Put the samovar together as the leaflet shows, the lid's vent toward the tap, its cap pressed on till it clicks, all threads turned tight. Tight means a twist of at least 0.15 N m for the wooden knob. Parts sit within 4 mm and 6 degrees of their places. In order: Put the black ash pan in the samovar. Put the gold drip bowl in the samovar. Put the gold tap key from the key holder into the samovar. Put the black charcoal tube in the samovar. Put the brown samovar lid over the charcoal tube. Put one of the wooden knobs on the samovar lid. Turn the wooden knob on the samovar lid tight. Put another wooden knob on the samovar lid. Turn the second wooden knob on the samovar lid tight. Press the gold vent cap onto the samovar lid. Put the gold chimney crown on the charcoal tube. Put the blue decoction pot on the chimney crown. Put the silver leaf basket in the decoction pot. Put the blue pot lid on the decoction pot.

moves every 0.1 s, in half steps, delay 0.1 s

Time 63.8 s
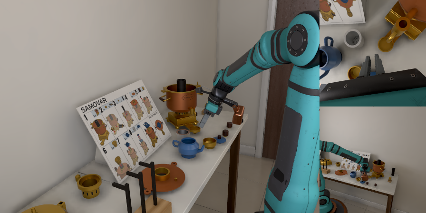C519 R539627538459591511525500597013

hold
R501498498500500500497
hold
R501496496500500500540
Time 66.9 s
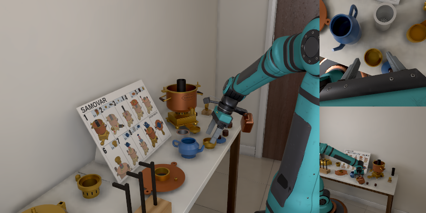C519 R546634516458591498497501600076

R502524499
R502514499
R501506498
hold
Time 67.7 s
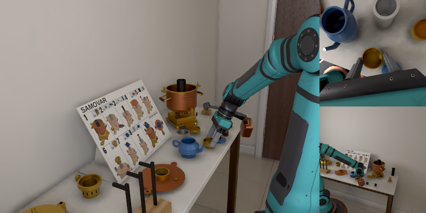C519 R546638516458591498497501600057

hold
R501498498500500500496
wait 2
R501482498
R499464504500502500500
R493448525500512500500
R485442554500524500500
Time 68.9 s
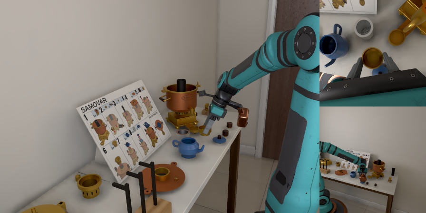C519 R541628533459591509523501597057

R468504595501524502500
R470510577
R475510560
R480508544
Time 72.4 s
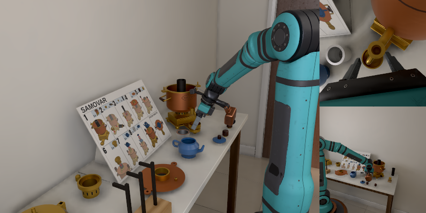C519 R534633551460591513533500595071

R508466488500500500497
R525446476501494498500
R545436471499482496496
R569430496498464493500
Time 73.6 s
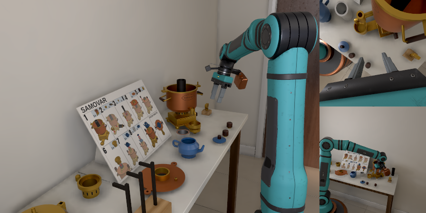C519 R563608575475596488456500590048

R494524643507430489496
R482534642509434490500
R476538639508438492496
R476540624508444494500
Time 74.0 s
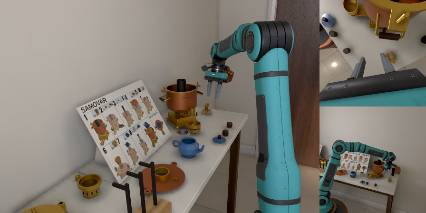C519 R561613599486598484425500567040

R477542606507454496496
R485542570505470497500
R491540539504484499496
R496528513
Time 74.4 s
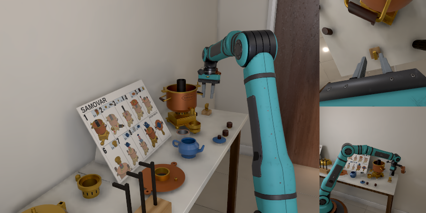C519 R558621613492598484413500549032

R499514504502498501496
R500504500
hold
hold
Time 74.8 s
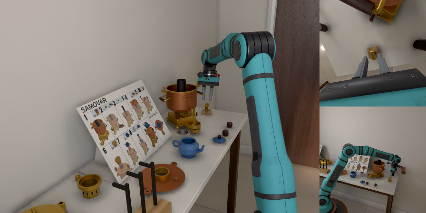C519 R558622614492598484412500548028

hold
hold
R499508498502500501497
R499522498
R499536498
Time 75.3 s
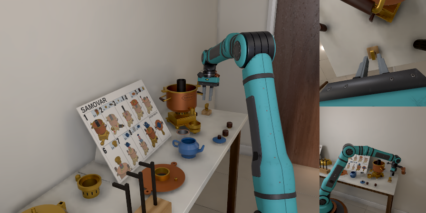C519 R558624614491599485412500548025

R501542498
R501538498
R501530496
R501516496
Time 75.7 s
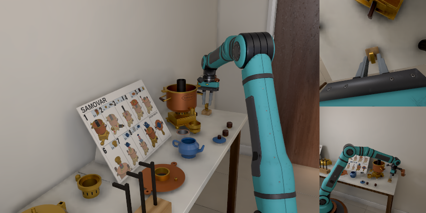C519 R558631614491598485412500548025

hold
hold
R501498498500500500475
hold
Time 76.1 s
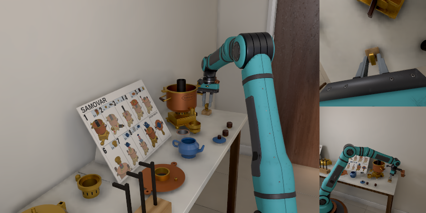C519 R558632614491599485412500548011

hold
hold
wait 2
R501480498501500498505
R499462498
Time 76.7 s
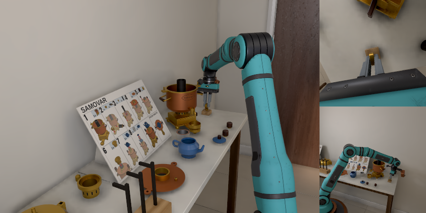C519 R558631614492599485413500548011

R500436494
R500420484500504500500
R503410453499512502500
R501404419499520502500
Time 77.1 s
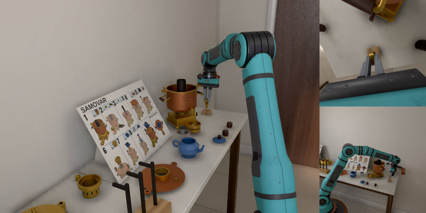C519 R558621612492599485414500550011

R503404391500528500500
R503404376500530500500
R504408372500532500500
R503408370500532500500
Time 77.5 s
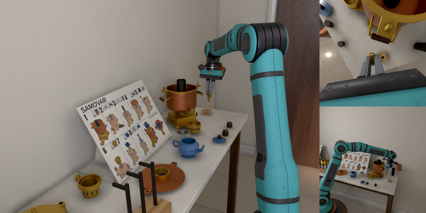C519 R559606594489599487423500564011

R499410369500534500500
R489414368500536500500
R467428371498538499500
R442446378498540499500
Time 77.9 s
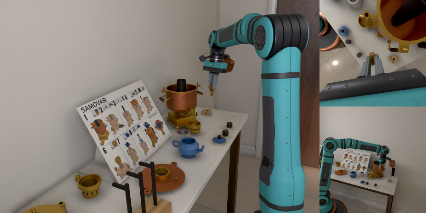C519 R557592573487599490437499578011

R409478400498538499500
R386508425499534502500
R381534451499528502500
R395548467499522502500
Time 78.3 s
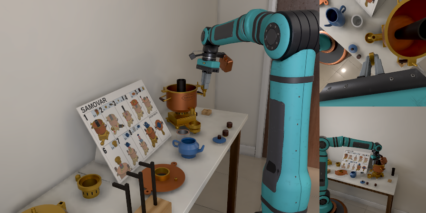C519 R541591559485599492454500589011

R429550480499514502500
R461544489
R487530496
R497514497500502500500
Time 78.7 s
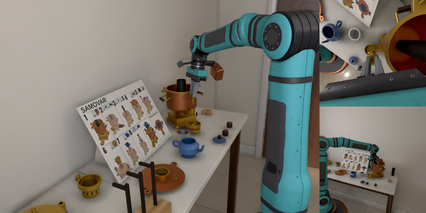C519 R532600556484598493460500592011

R501504498
hold
R501498498
hold
hold
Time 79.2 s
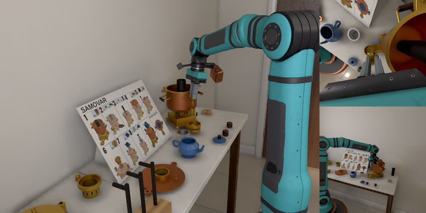C519 R532600556484598493461500592011

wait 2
R501502498
R501508498502500501500
R501514498
R501518498
R499522498
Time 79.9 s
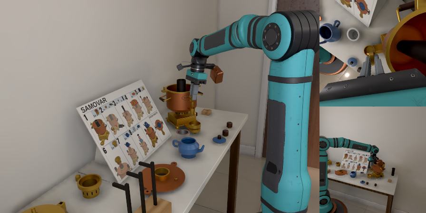C519 R532602556484599494461500592011

R499528498
R499526498
R501522498
R501512498
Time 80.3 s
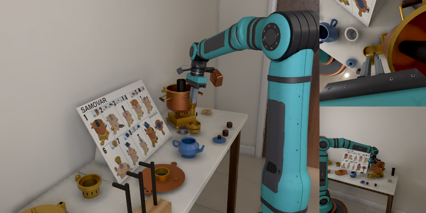C519 R532607557484599494461500592011

hold
hold
hold
R501498498500500500513
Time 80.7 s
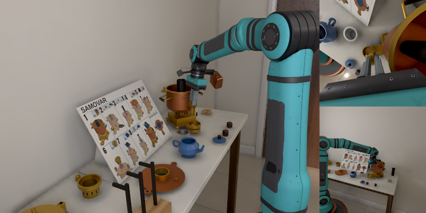C519 R532608557484599494461499592015

hold
hold
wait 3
R501480496
R501460496
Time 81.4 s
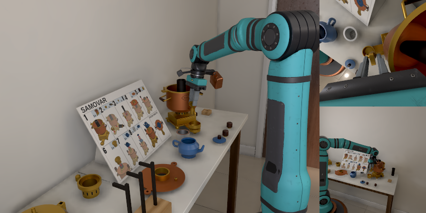C519 R532608557484599494461500592024

R501426496
R501404502500498500506
R507398533502490499500
R518412571504480495514
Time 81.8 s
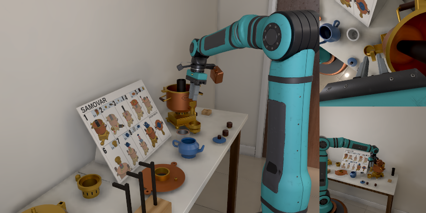C519 R532595558484599494460499591030

R527438611504472493500
R534460634505466491507
R535474643505464491500
R535478644507462489508
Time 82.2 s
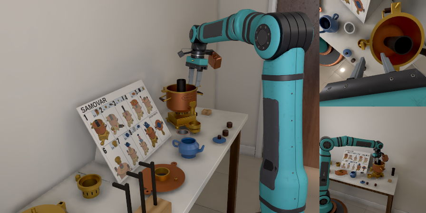C519 R536587574489599494447499585045

R530484647507464489500
R520494647507466491504
R494516642506470493500
R468536632505474495503
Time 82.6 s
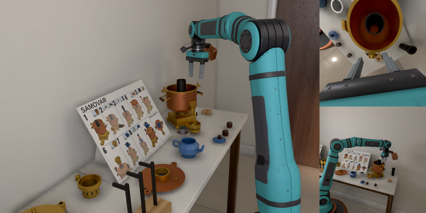C519 R541584598495600495431500572057

R446554622505478495500
R433564616505482495503
R425568612505484497500
R427570608505484497500
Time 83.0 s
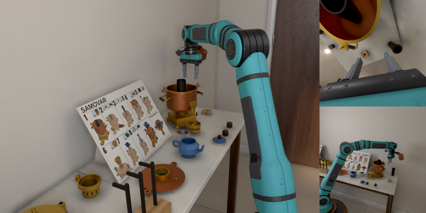C519 R532593619499600497422501563063

R434568598505486497500
R442566583504488499500
R460558555504492499500
R477546531504496501503
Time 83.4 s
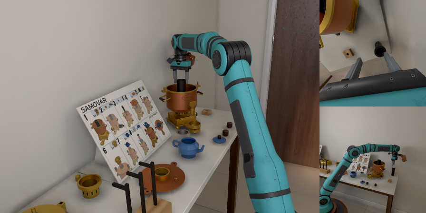C519 R521604635500600499417501556063

R491528510
R498514501
hold
R501500498500500500500
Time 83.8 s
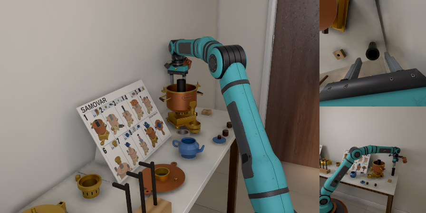C519 R519610638500600500417500555066

hold
hold
R501514496
R501530496
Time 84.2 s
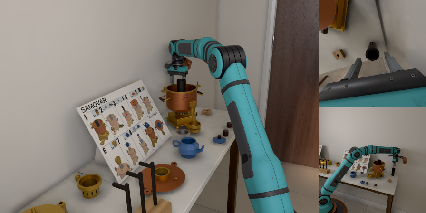C519 R519610638500600500417500555066

R501540496
R501536498
R501522498
hold
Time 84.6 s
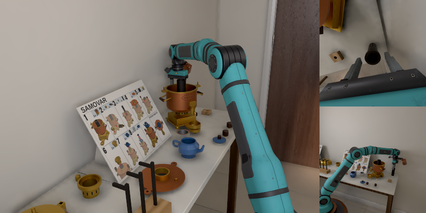C519 R520617638500600500417500555066

hold
R501496496500500500476
hold
hold
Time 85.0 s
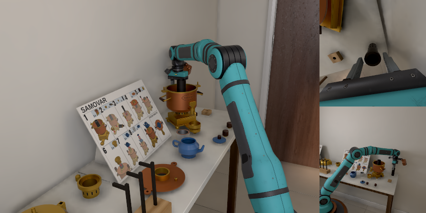C519 R520617637500600500417500555044

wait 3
R501478498500500500496
R499454498
R500416494500496500500
R500386484500492500500
